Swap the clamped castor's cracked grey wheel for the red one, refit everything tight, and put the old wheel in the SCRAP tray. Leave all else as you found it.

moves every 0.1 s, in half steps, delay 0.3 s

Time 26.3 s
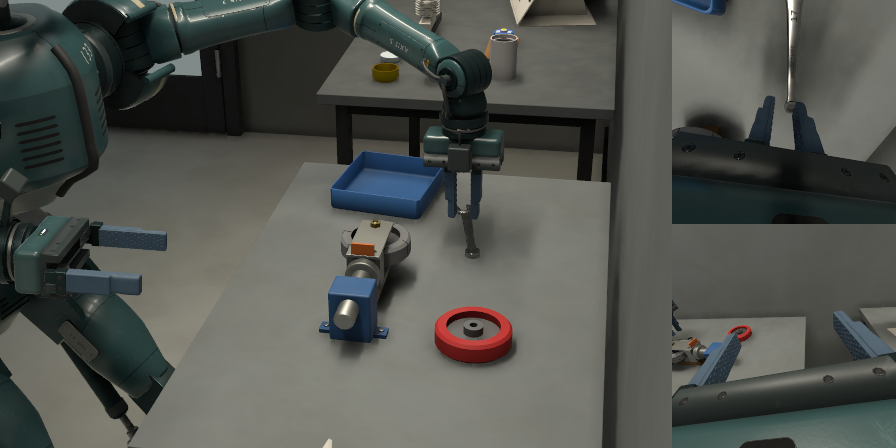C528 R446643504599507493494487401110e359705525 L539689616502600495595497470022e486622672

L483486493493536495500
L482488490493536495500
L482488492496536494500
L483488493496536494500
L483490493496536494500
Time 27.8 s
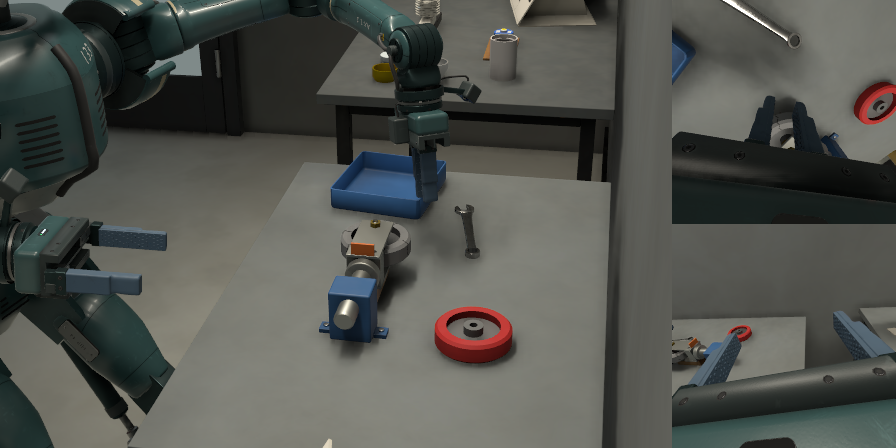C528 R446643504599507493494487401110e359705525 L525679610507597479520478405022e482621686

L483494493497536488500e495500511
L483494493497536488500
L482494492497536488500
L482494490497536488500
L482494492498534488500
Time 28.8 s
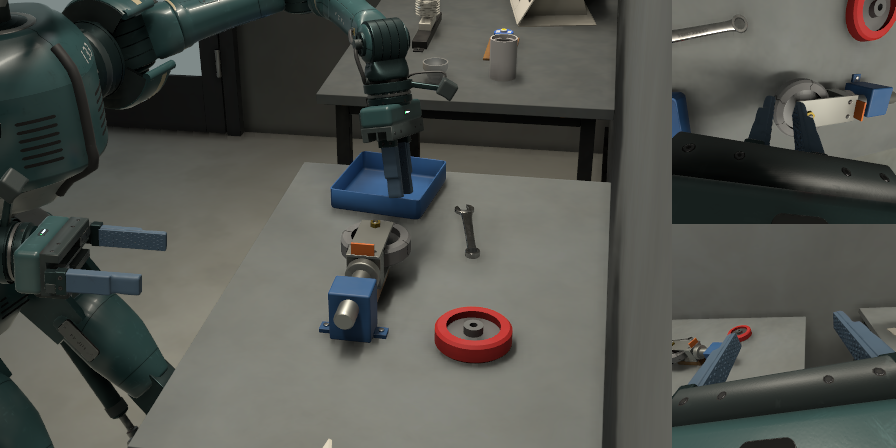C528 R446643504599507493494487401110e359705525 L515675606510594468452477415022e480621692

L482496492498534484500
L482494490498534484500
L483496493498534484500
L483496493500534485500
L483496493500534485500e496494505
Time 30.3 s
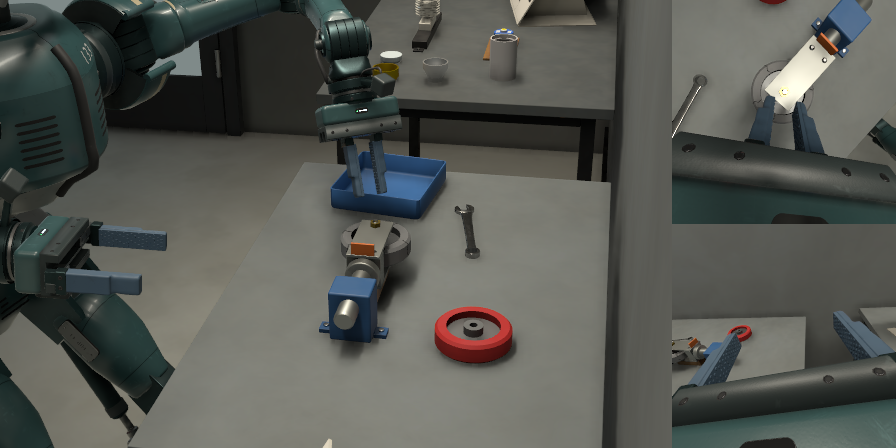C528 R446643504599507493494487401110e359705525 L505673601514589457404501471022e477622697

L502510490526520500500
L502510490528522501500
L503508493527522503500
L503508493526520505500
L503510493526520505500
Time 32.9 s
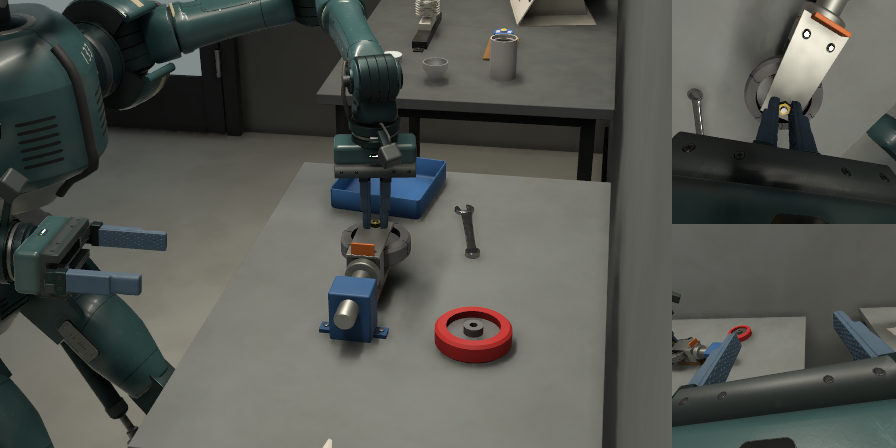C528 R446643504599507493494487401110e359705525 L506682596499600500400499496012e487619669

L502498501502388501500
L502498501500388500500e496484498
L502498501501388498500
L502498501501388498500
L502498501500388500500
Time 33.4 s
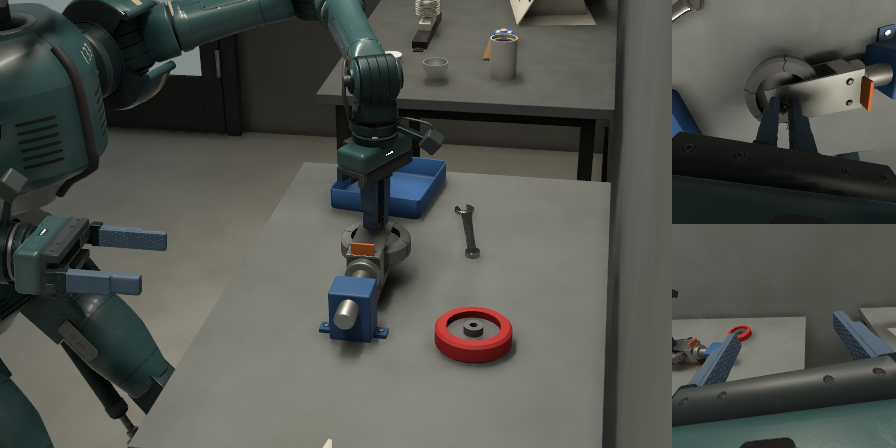C528 R446643504599507493494487401110e359705525 L506682596499600500444499417012e486617668

L502498501502388501500
L502498501502388501500e496482494
L502498501503388499500
L502498501503392499500
L502498501503406499500
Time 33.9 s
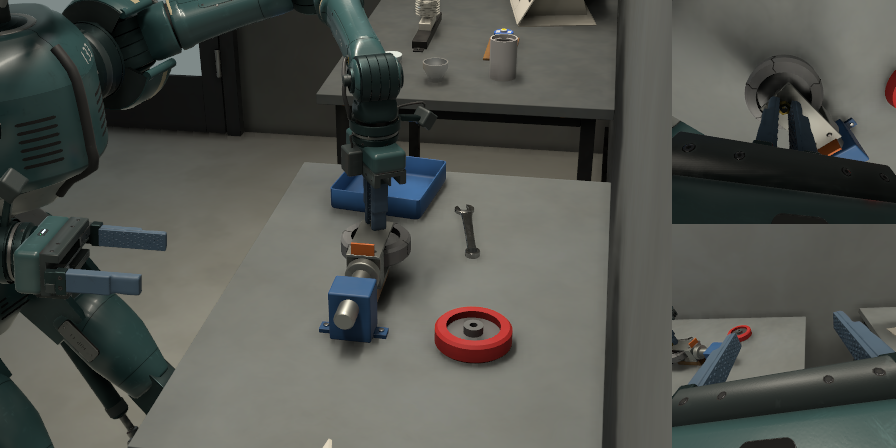C528 R446643504599507493494487401110e359705525 L506682596499600499543500410012e485614668

L502498501500422500500
L502498501500444500500
L502498501500462500500
L502498501500480500500
hold
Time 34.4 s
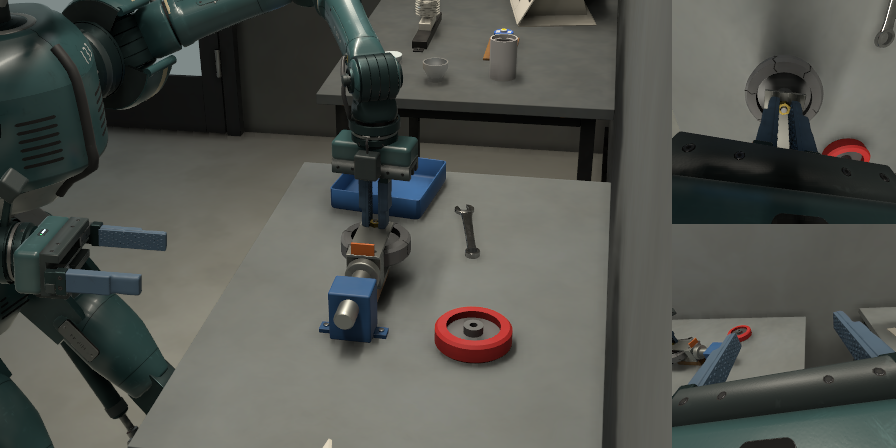C528 R446643504599507493494487401110e359705525 L506682596500600499596500473012e485610667

hold
L502498501500502500510
L502498501500508500500
L500498500500530500500
L498500499500556500500
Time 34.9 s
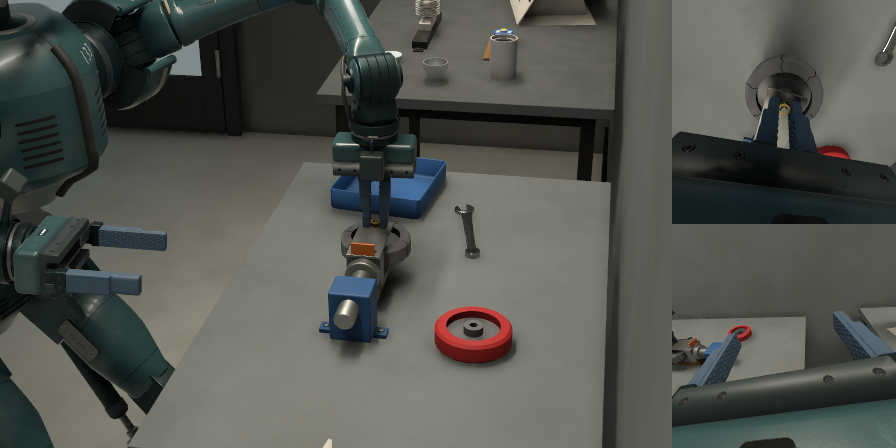C528 R446643504599507493494487401110e359705525 L506682596500600499599500485012e484610667

L500502500500584500500e503508499
L500500500500604500500
L498500499500610500500
L500500500500612500500
L500500500498612499500
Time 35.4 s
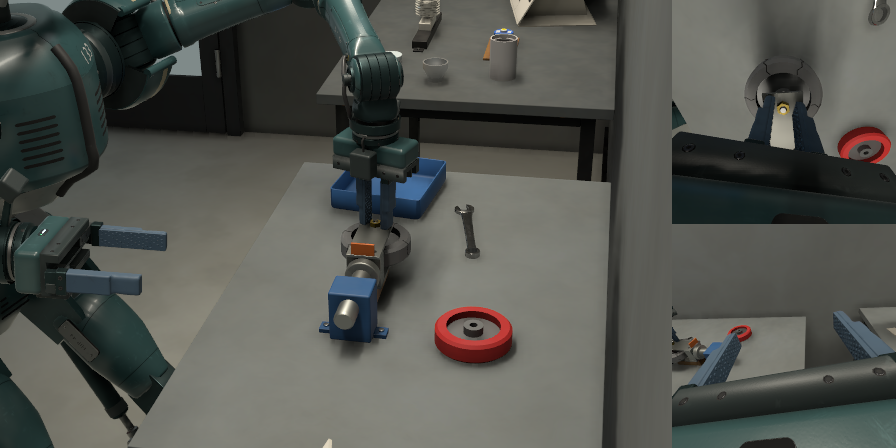C528 R446643504599507493494487401110e359705525 L506682596500600500581500441022e485611667

L500500500498612499500e502506501
L500500500500612500500
L500500500500614500500
L500502500500614500500
L500502500497612501500
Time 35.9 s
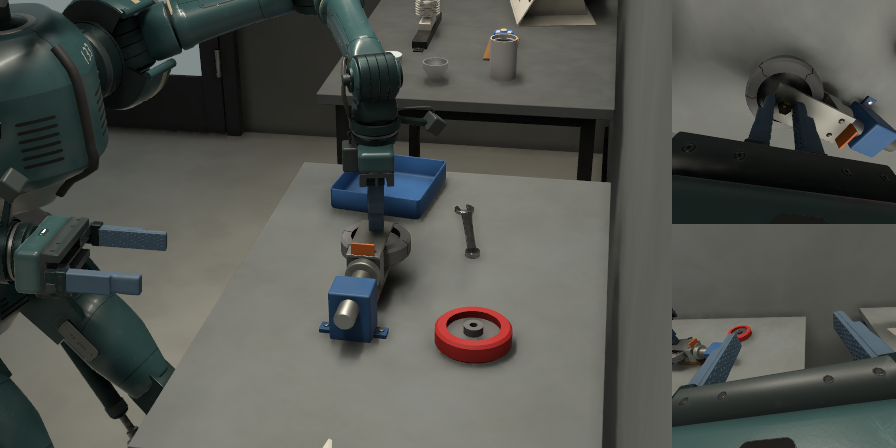C528 R446643504599507493494487401110e359705525 L506682596500600500490500400022e486614668

L500500500497612501500
L499500502500612500500e500506504
L500500500500612500500
L499498497498614499500
L500500500498614499500
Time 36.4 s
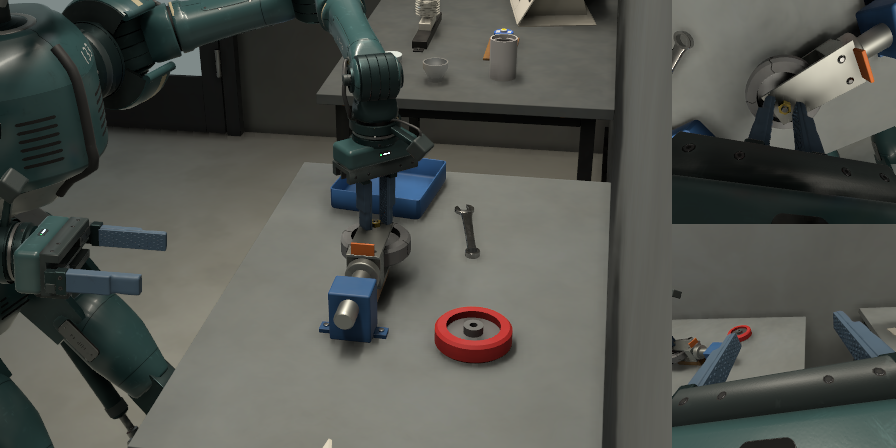C528 R446643504599507493494487401110e359705525 L506682596499600500409499458022e486618669

L499500502500612500500e501502498
L500500500500612500500
L501500498500612500500
L500500500499612502500
L500500500499612502500
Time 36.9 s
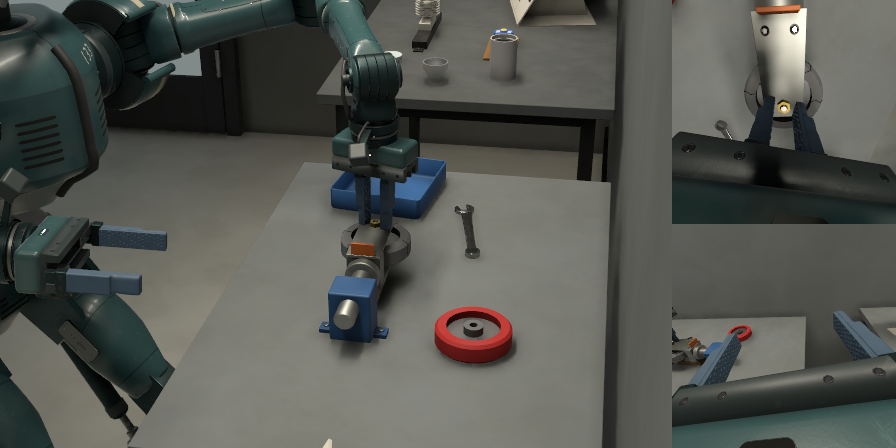C528 R446643504599507493494487401110e359705525 L506682596500600500418500557022e487620669

L500500500498612499500e500506504
L500500500498610499500
L500500500500596500500
L500502500500578500500
L500500500500556500500
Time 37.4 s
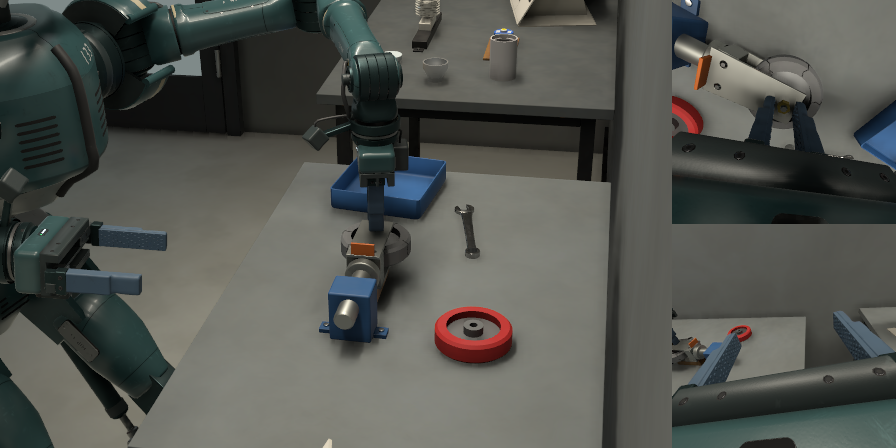C528 R446643504599507493494487401110e359705525 L506682596500600499507501600022e487622669

L500500500500538500477
L500500500500522500500
L500500500500506500500
L500500500500476500500e499488497
L500500500500446500500
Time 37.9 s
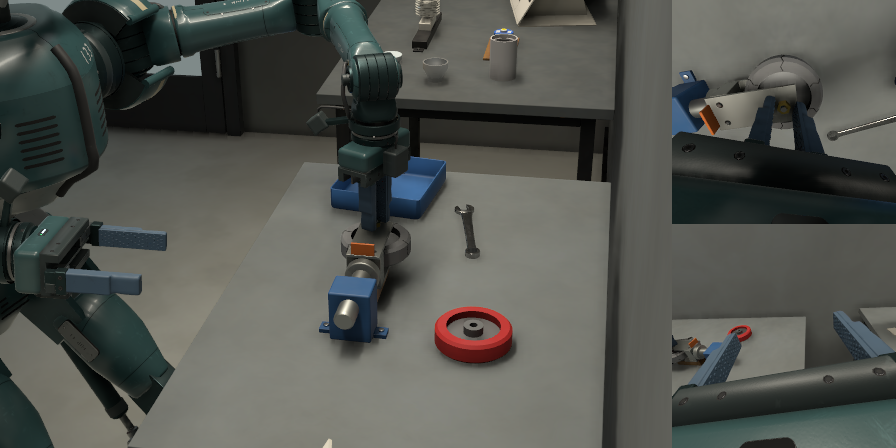C528 R446643504599507493494487401110e359705525 L506682596500600500560500580022e487623669

L500498500500416500500
L499500502502396501500
L500500500502388501500
L500500500500388500500
L500500500501388498500e498490499
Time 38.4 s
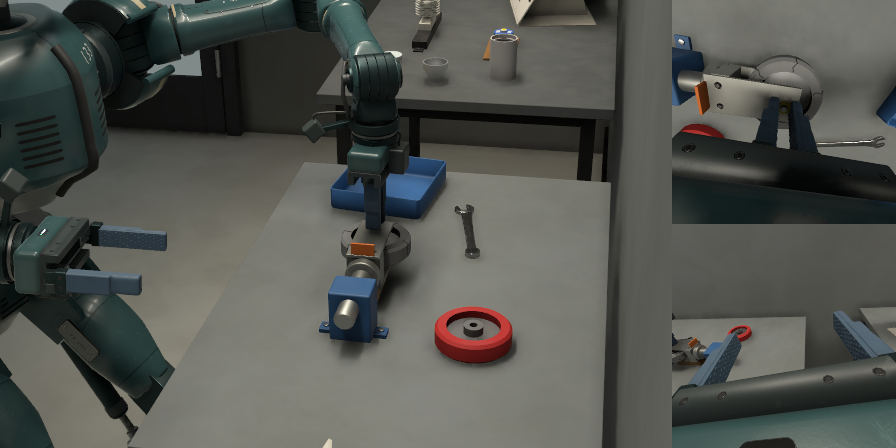C528 R446643504599507493494487401110e359705525 L506682596500600500519501598013e487622669

L500500500503388499500
L500500500502386501500
L500500500500386500500
L500500500500386500500e498488499
L500500500502386501500
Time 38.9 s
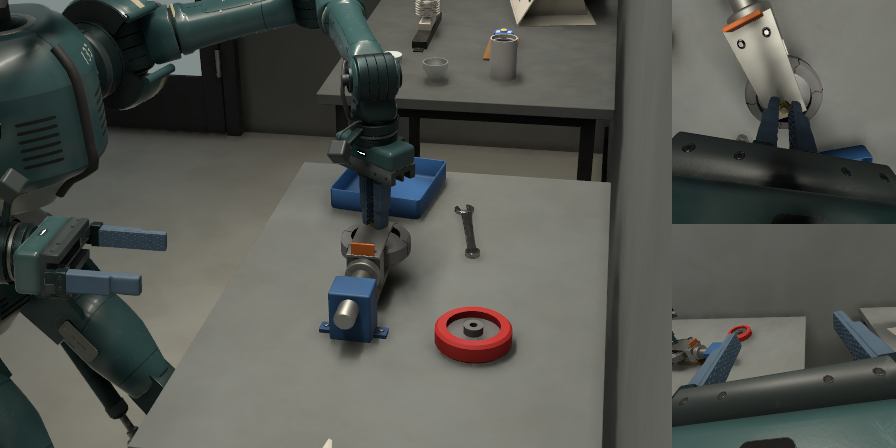C528 R446643504599507493494487401110e359705525 L506682596500600500425500567012e487620669

L500500500502386501500
L500500500502386501500
L500500500500386500500e496484498
L500500500500388500500
L500500500502388501500
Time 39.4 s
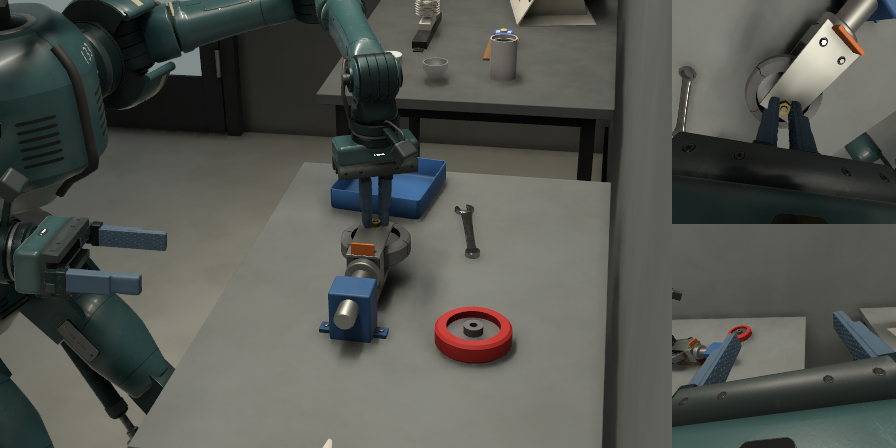C528 R446643504599507493494487401110e359705525 L506682596500600500405500468012e486618669

L500500500502386501500
L500500500502386501500
L500500500502386501500
L500500500502386501500e495482496
L502500501503386499500
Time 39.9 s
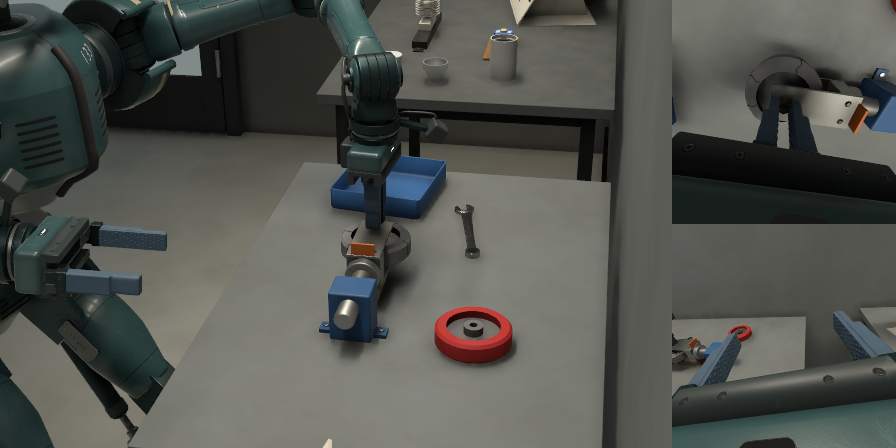C528 R446643504599507493494487401110e359705525 L506682596500600499480499402012e486615668

L500500500503388499500
L500500500502390501500
L500500500500404500500
L500500500500422500500
L502500501502442501500
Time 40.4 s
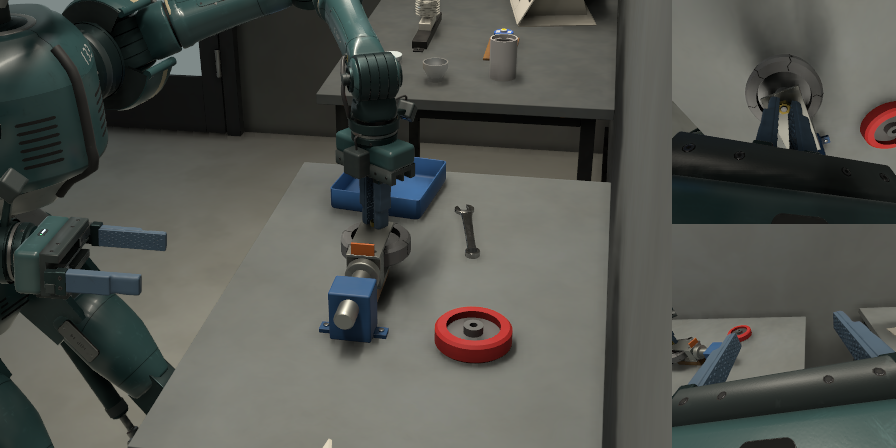C528 R446643504599507493494487401110e359705525 L506682596500600500575500433012e485612667

L502500501502462501500
L500500500500480500500
hold
hold
L500500500500502500510
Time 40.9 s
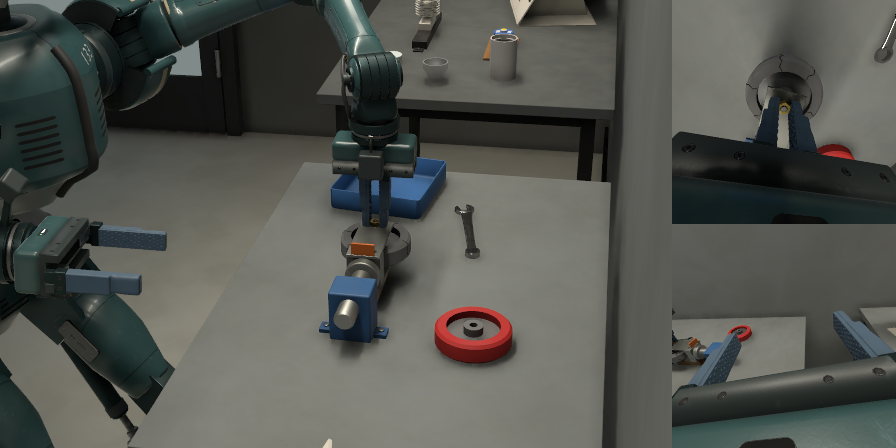C528 R446643504599507493494487401110e359705525 L506682596500600500599500484012e484610666

L500500500500508500500
L500500500500530500500
L500500500500556500500e502504501
L501500503500582500500
L502498501500602500500
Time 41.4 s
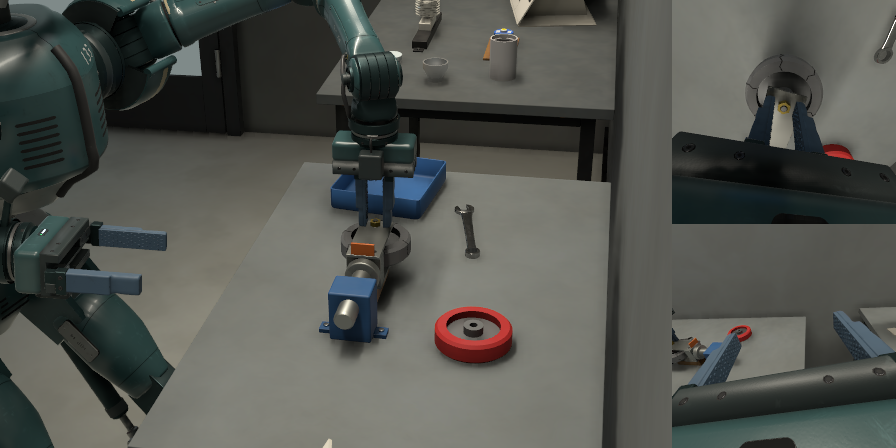C528 R446643504599507493494487401110e359705525 L506682596500600500598500480022e484610667

L500500500500610500500
L500500500498612499500e503510503
L500500500497612501500
L498500499499614502500
L500502500500614500500
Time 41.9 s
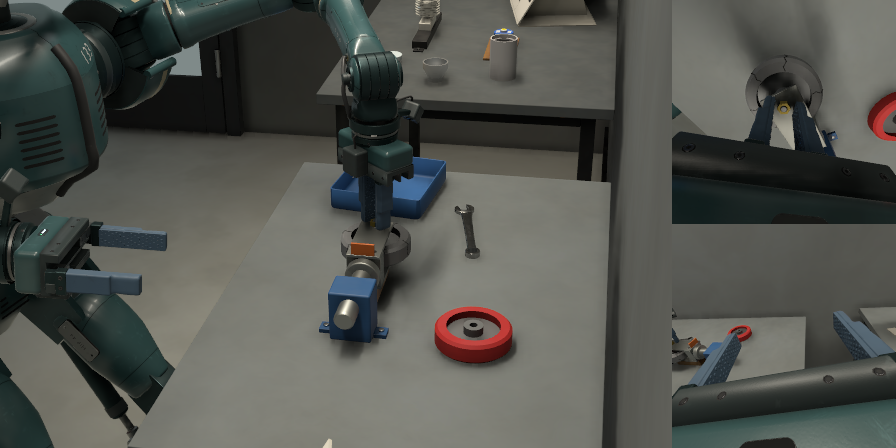C528 R446643504599507493494487401110e359705525 L506682596500600500550500414022e485613667

L500500500498612499500
L500500500498612499500e501506503
L500500500498612499500
L500500500500614500500
L500500500500614500500
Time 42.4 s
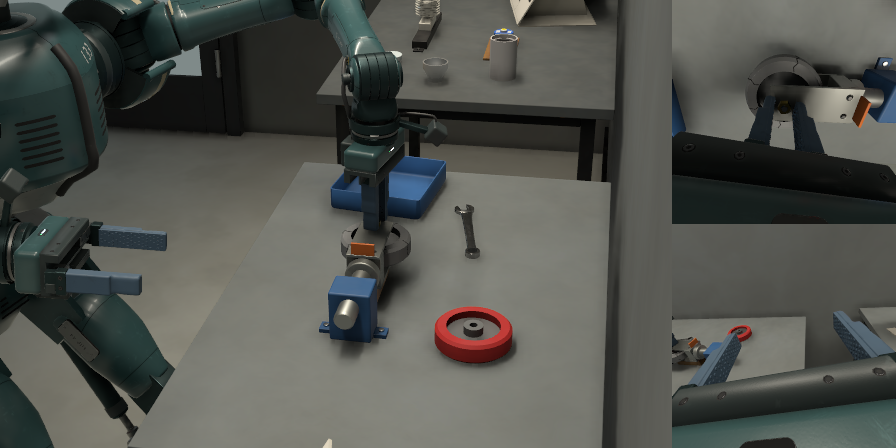C528 R446643504599507493494487401110e359705525 L506682596500600500451499413022e486616668

L500500500500612500500
L500500500498612499500e500506504
L500502500499612502500
L500500500499612502500
L500500500500614500500
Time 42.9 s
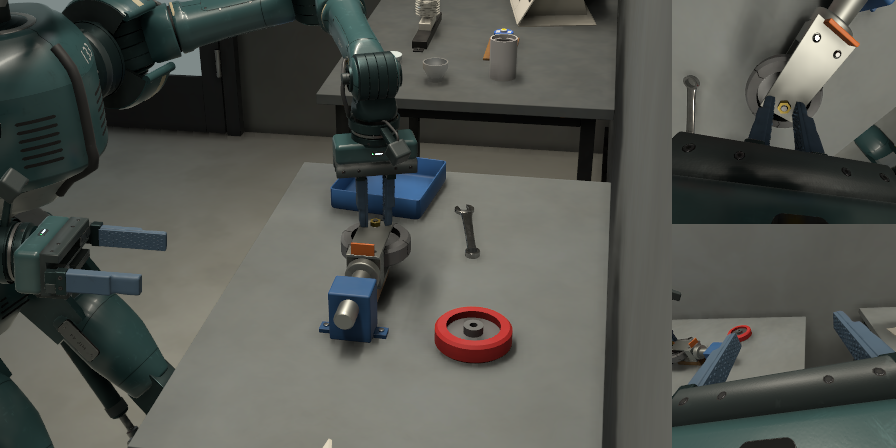C528 R446643504599507493494487401110e359705525 L506682596500600500400500498022e487619669

L500500500498614499500e500500500
L500500500498612499500
L500498500500612500500
L500500500500614500500
L500502500500610500500
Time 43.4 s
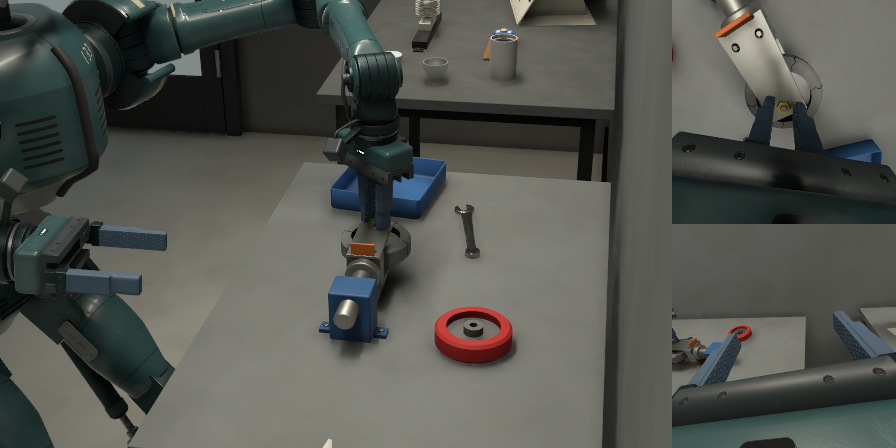C528 R446643504599507493494487401110e359705525 L506682596500600500448500585022e487620669

L500500500499594502500
L500500500499576502500
L500500500500556500500
L500500500500540500477
L500500500500522500500e499496502
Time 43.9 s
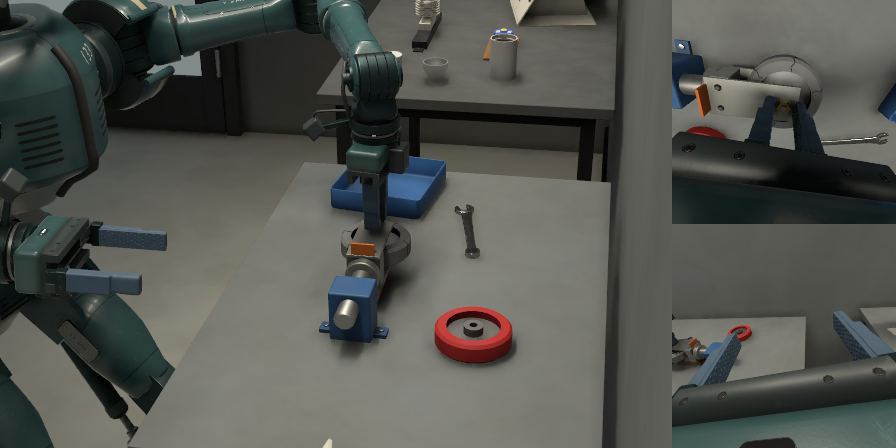C528 R446643504599507493494487401110e359705525 L506682596499600500540501592022e487623669

L500500500500506500500
L500500500500476500500
L500500500500446500500
L500500500500416500500
L500498500501398498500e498490499
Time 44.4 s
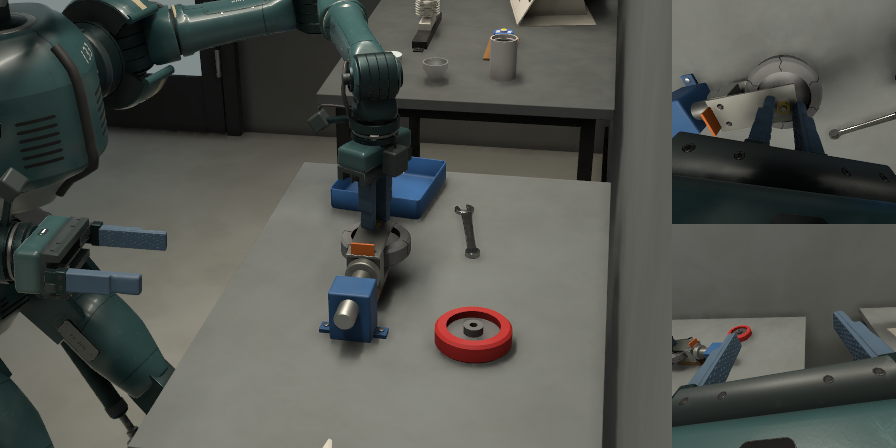C528 R446643504599507493494487401110e359705525 L506682596499600500560500580022e487623669

L500500500503388499500
L500500500502386501500
L500498500500386500500
L500498500500388500500e498486499
L500498500500388500500
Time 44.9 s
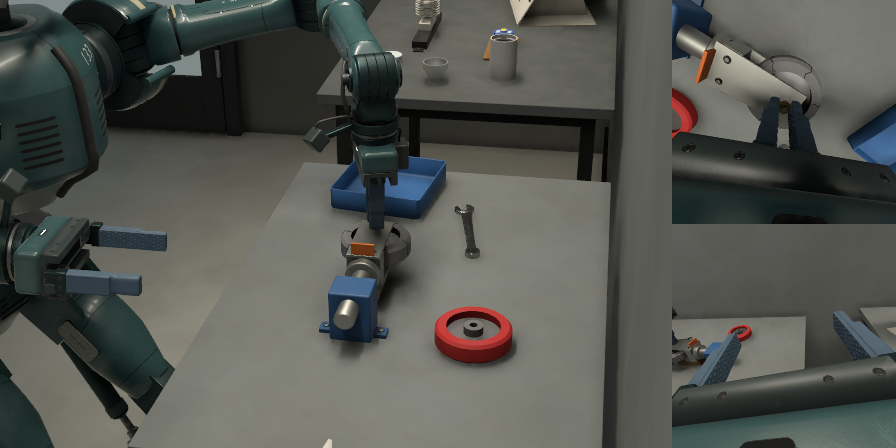C528 R446643504599507493494487401110e359705525 L506682596500600500478500598013e487622669

L500498500503386499500
L500498500502386501500
L500498500502386501500
L500498500500386500500e497484497
L500498500501386498500
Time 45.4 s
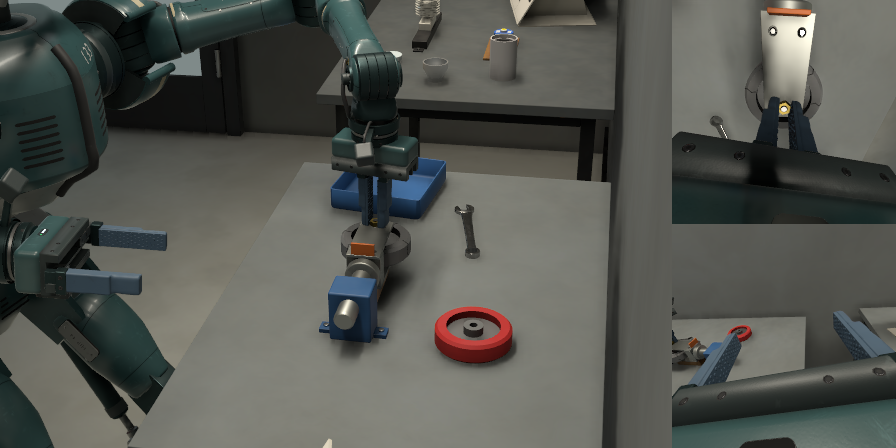C528 R446643504599507493494487401110e359705525 L506682596500600500405500530013e487619669

L500498500502388501500
L500498500502388501500
L500498500502386501500
L500498500501386498500
L500498500503386499500e497486497
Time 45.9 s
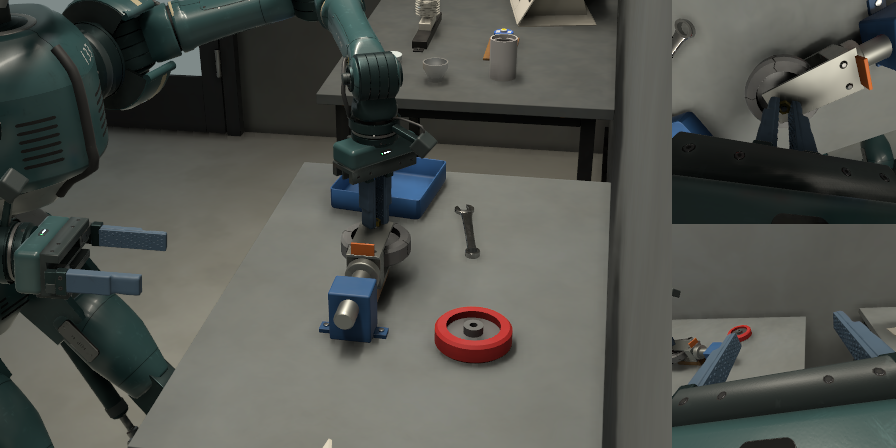C528 R446643504599507493494487401110e359705525 L506682596499600500426499433012e486617668

L500498500502386501500
L500498500500386500500e495480496
L500498500500386500500
L500498500502386501500
L500498500502390501500
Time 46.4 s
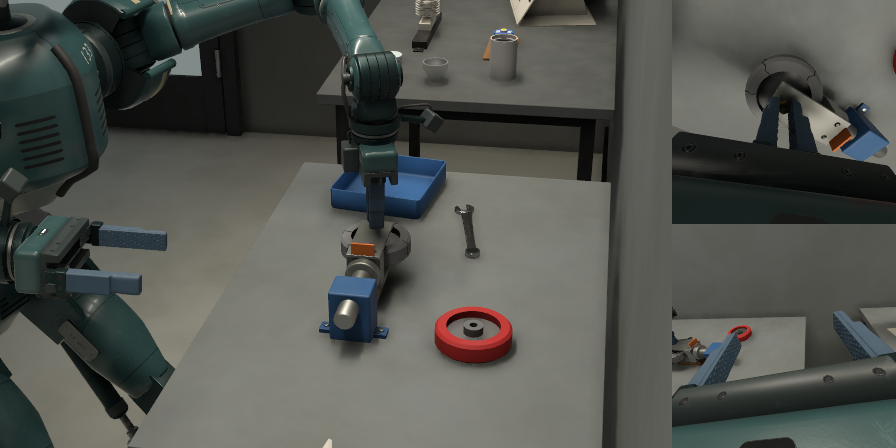C528 R446643504599507493494487401110e359705525 L506682596500600500522500402012e486614668

L500498500502406501500
L500498500502422501500
L500494500500442500500
L500490500500460500500
L500490500500480500500
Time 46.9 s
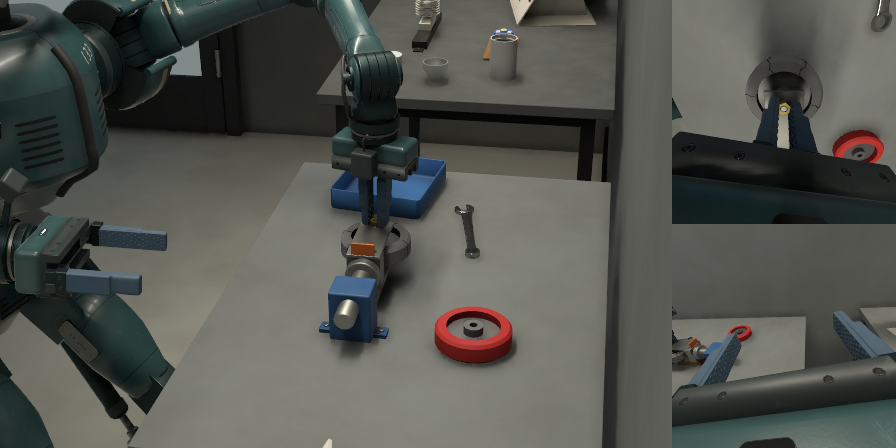C528 R446643504599507493494487401110e359705525 L506682596500600500592500461012e485611667

hold
hold
L500490500500502500510
L500490500500508500500
L499498502502530501500
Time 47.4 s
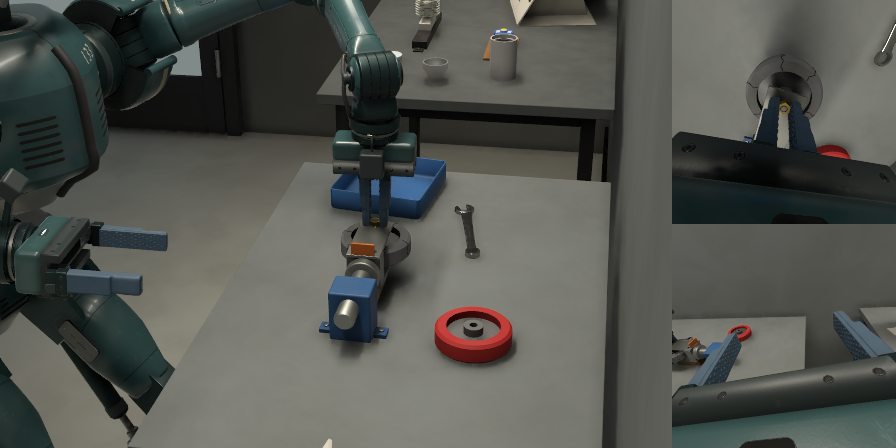C528 R446643504599507493494487401110e359705525 L506682596499600499599501485012e484610667

L499506502500556500500
L499504502500582500500e501506503
L499502502500602500500
L500502500500610500500
L500502500498612499500
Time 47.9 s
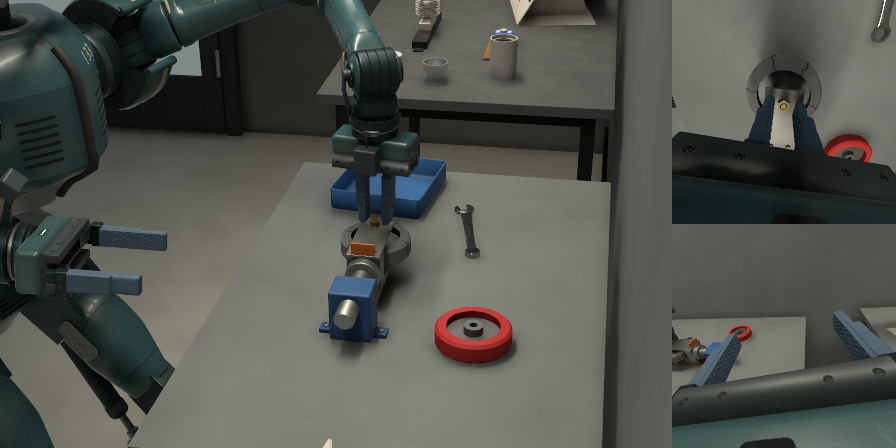C528 R446643504599507493494487401110e359705525 L506680596500600499590500457022e485610667

L500502500498614499500
L500502500500614500500
L500502500500612500500e502508501
L500502500498612499500
L500502500498614499500
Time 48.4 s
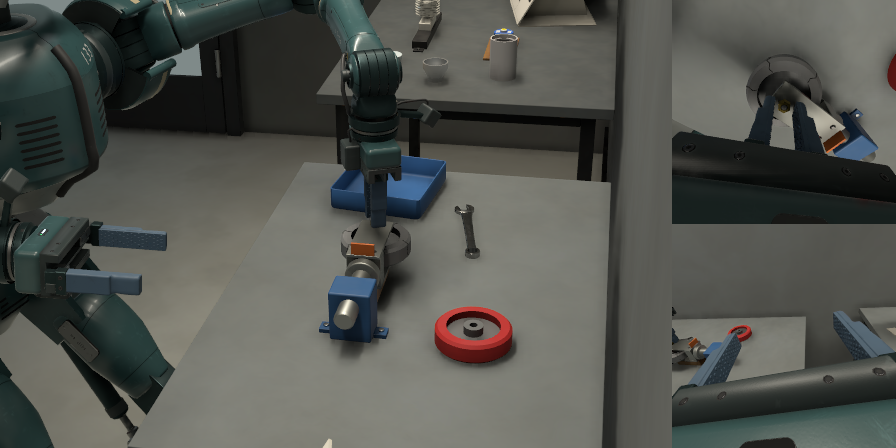C528 R446643504599507493494487401110e359705525 L506681596500600500511500401022e485614668

L500502500500614500500
L500502500500612500500e503508499
L500502500499612502500
L500502500499612502500
L500500500500612500500
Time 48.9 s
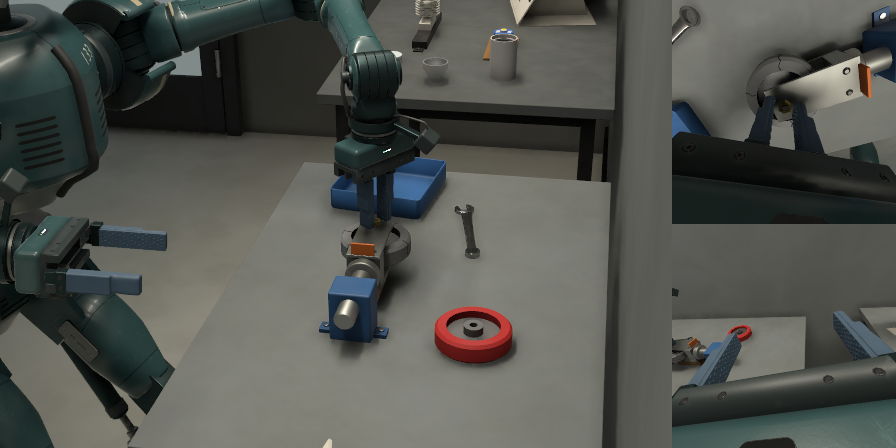C528 R446643504599507493494487401110e359705525 L506681596500600500419500441022e486617669

L500500500498612499500e500506504
L500500500498612499500
L500500500500612500500
L500500500500614500500
L500500500499614502500e501502498
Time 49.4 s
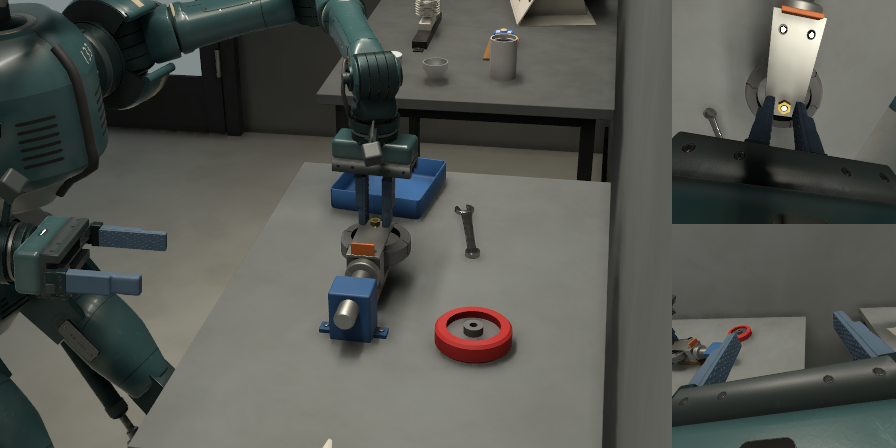C528 R446643504599507493494487401110e359705525 L506682596500600500408500539022e487619669

L500500500499612502500
L500500500498612499500
L500500500498610499500
L500500500500596500500
L500500500500578500500
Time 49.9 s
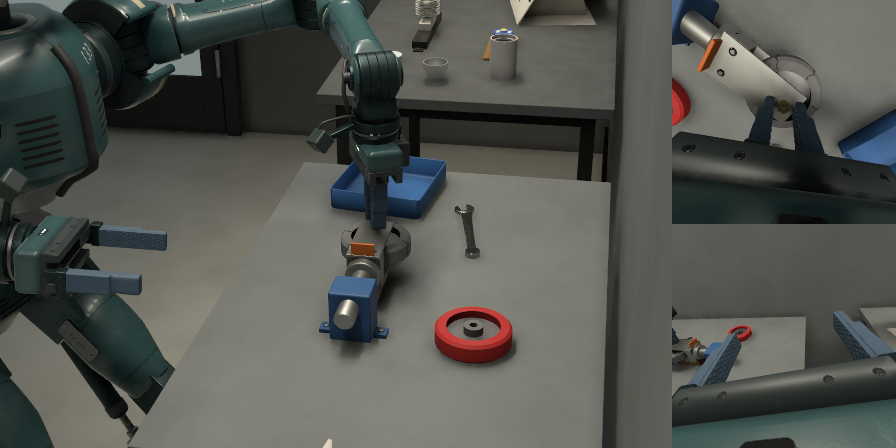C528 R446643504599507493494487401110e359705525 L506681596499600500487500599022e487621669

L500500500500556500500
L500500500500538500477
L500500500500522500500
L500500500500506500500
L500500500500476500500e499490497
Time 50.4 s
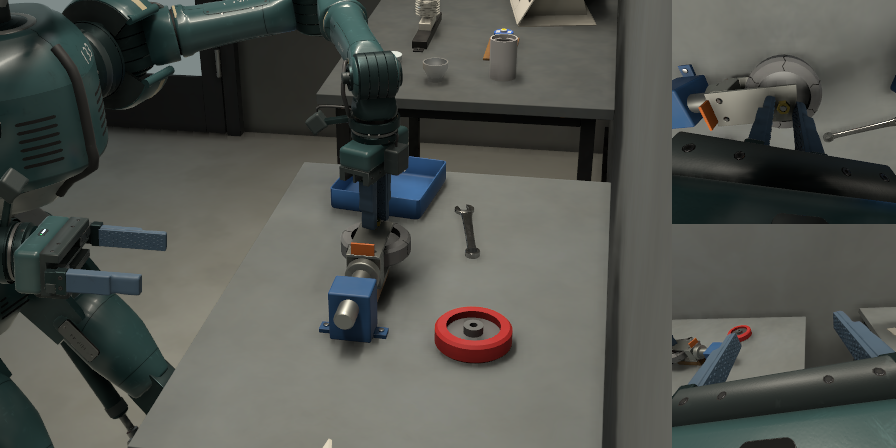C528 R446643504599507493494487401110e359705525 L506681596500600500556500583022e487623669

L500500500500446500500
L500500500500416500500
L500500500500396500500
L500500500502388501500
L502500501502388501500
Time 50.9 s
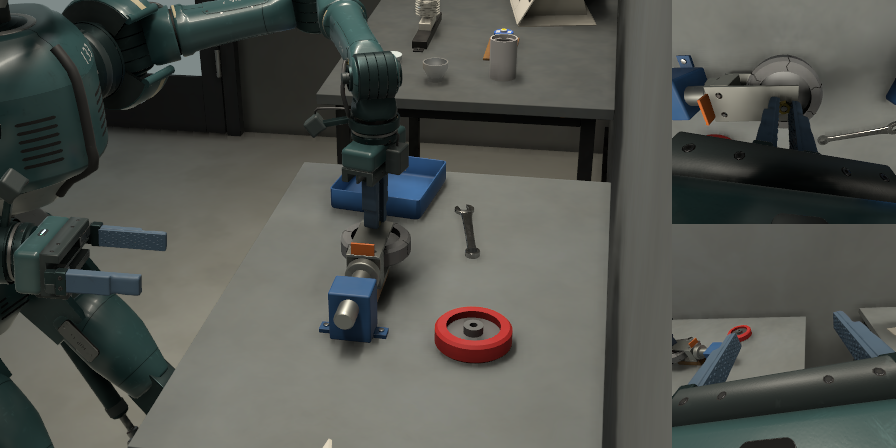C528 R446643504599507493494487401110e359705525 L506682596500600500538500592012e487622669

L502500501502388501500e498488499
L502500501501386498500
L502500501503386499500
L500500500502386501500
L500500500502386501500e497490501
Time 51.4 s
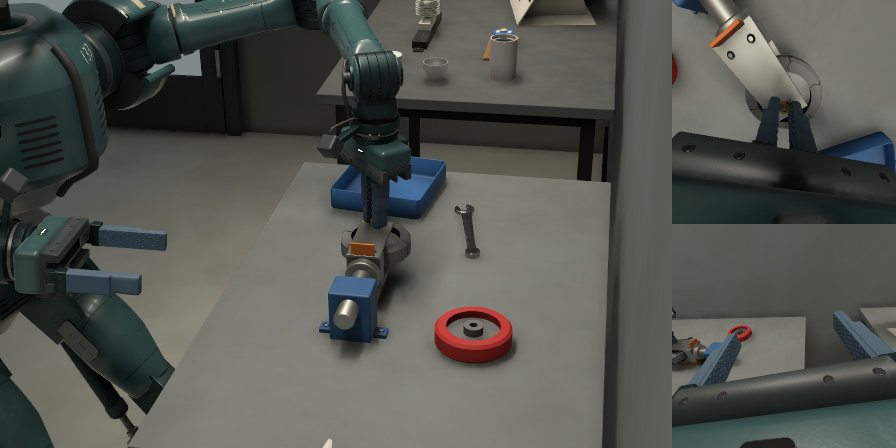C528 R446643504599507493494487401110e359705525 L506681596499600499441500580012e487621669

L500500500502386501500
L499500502502388501500
L499500502502388501500e497488501
L499500502502388501500
L500500500502386501500
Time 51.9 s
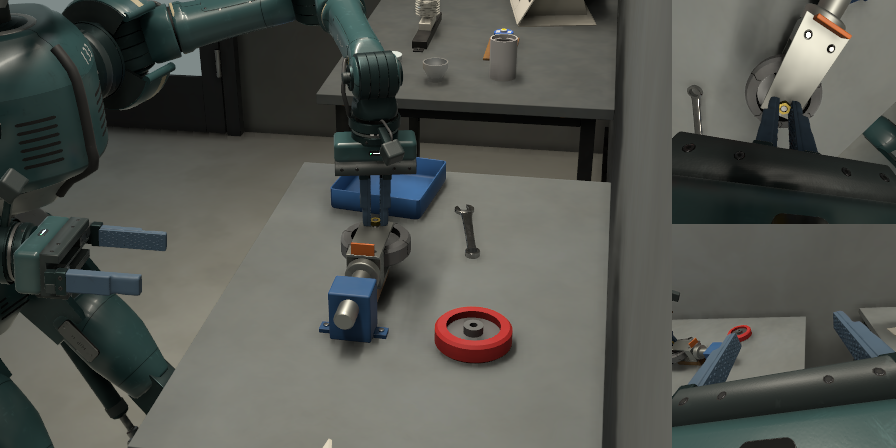C528 R446643504599507493494487401110e359705525 L506681596499600500401499488012e486619669

L500500500502386501500
L500500500502386501500e497486497
L499500502502386501500
L499500502503386499500
L500500500503388499500
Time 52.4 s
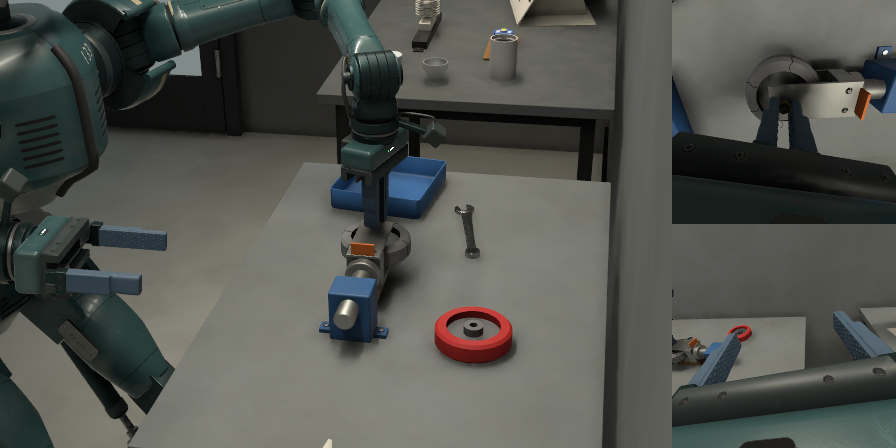C528 R446643504599507493494487401110e359705525 L506681596499600499460499408012e486616669

L500500500502388501500e496484494
L500500500502386501500
L500500500502388501500
L500500500500404500500
L500498500500422500500
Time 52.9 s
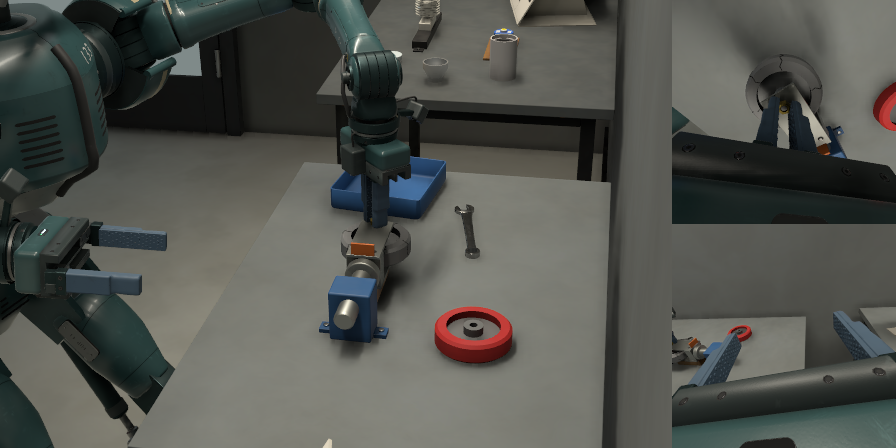C528 R446643504599507493494487401110e359705525 L506681596500600499559500419012e485613668

L500494500502444501500
L500492500500462500500
L500490500500480500500
hold
hold
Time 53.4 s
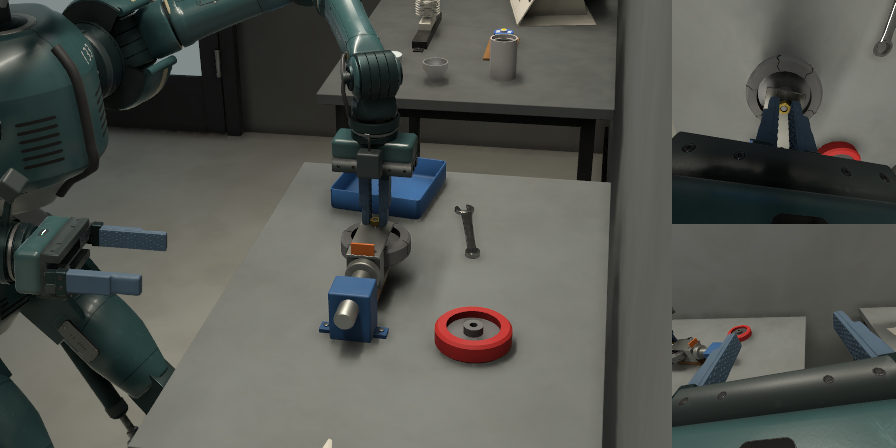C528 R446643504599507493494487401110e359705525 L506681596500600500598500480012e485610667

L500490500500502500510
L500490500500508500500
L499500502500530500500
L499506502500556500500
L499504502500582500500e502506501
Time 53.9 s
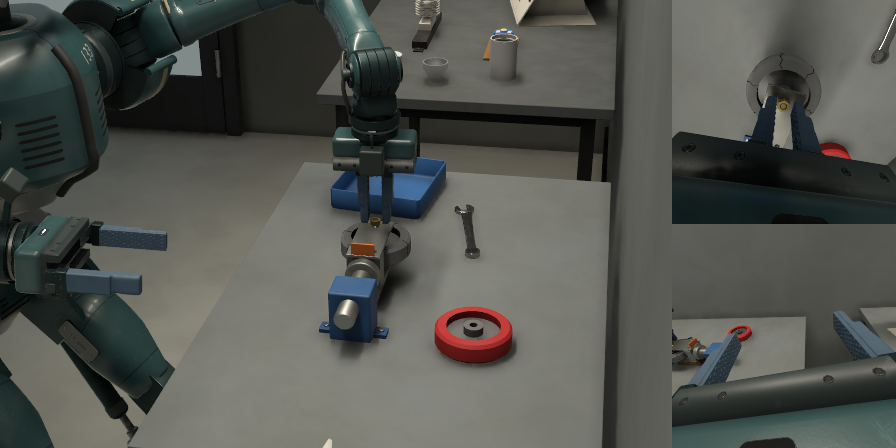C528 R446643504599507493494487401110e359705525 L506680596500600500599500484022e484609667

L500502500500602500500
L500502500500610500500
L500502500500612500500
L500502500500612500500
L500502500499612502500
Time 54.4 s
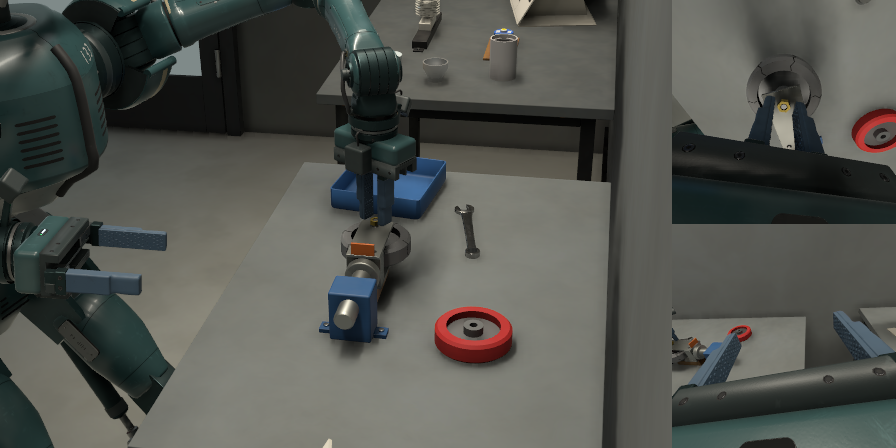C528 R446643504599507493494487401110e359705525 L506680596500600500567500426022e485611667

L500502500499614502500e501508503
L500502500498612499500
L500500500498612499500
L500502500500614500500
L500502500500614500500
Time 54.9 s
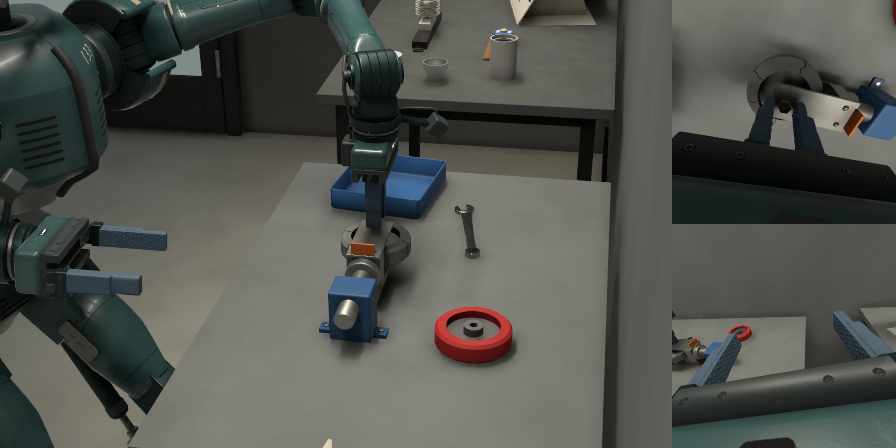C528 R446643504599507493494487401110e359705525 L506681596499600500470500405022e486615668

L500502500498612499500e501506503
L500502500497612501500
L500500500499612502500
L500500500500612500500
L500500500498612499500
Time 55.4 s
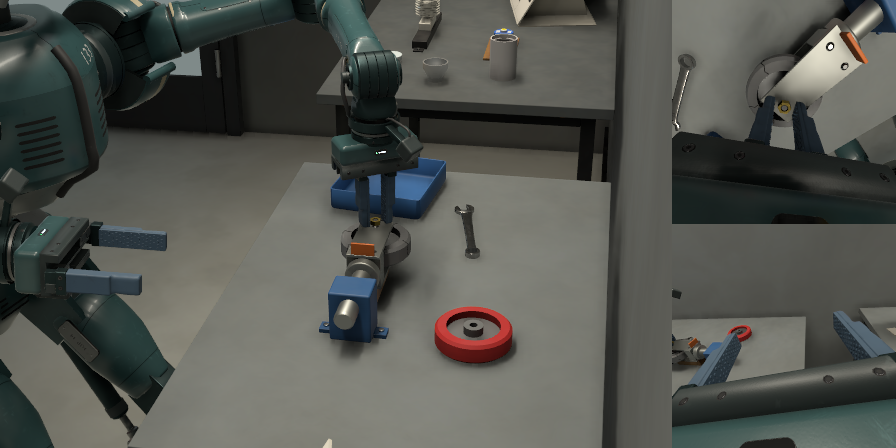C528 R446643504599507493494487401110e359705525 L506681596500600500402500478022e486618669

L500500500498614499500e501506503
L500502500500612500500
L500502500500612500500
L500500500500614500500e501502498
L500498500500612500500
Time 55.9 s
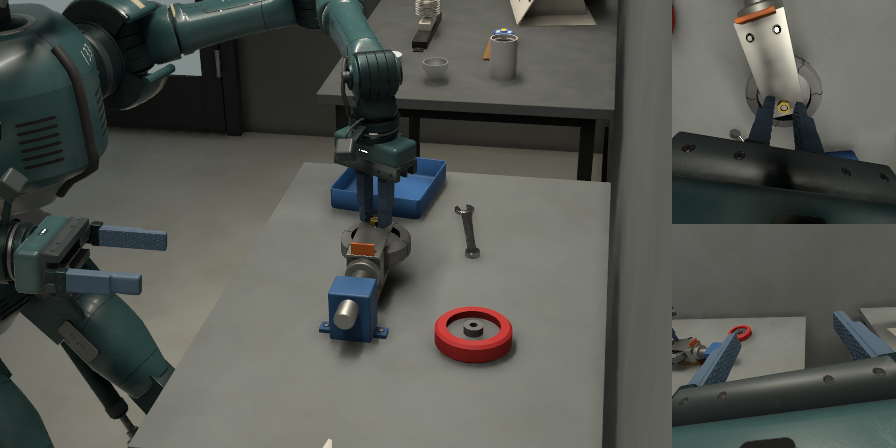C528 R446643504599507493494487401110e359705525 L506681596500600499432500573022e487621669

L498498499500610500500
L500502500499596502500
L500502500499576502500
L500500500500556500500
L500498500498540499477
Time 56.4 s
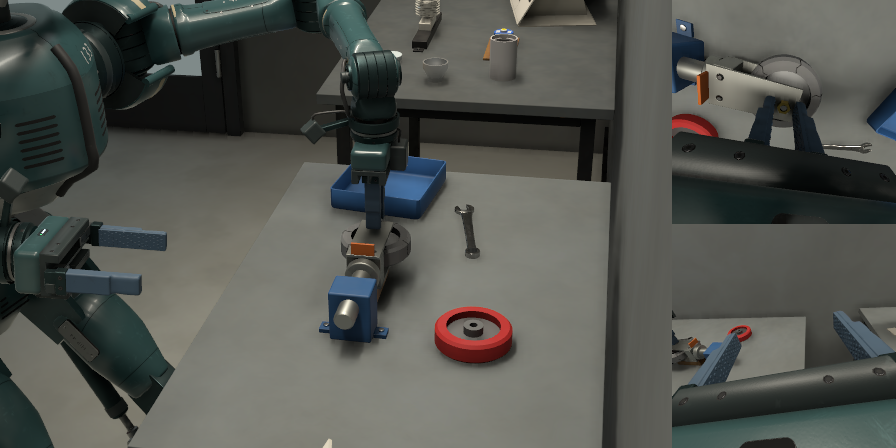C528 R446643504599507493494487401110e359705525 L506681596500600500527500596022e487622669

L500500500500522500500
L500500500500504500500
L502500501500476500500
L502500501500446500500e499490497
L502500501500416500500
